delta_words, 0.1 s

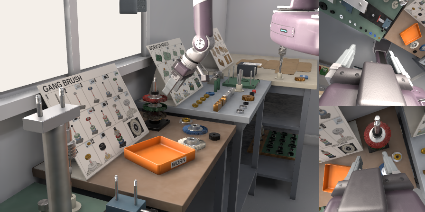R 49 323 1295, -48 83 27, 50 0 87, 62. L -44 8 625, 0 100 0, 11 0 99, 94. Base. Camera 497, 0 29 96, 100 -1 0

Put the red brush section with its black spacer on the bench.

R left 17 up 26 away 31 tipaway 4 cw 2 tipleft 7 L right 0 B500500500
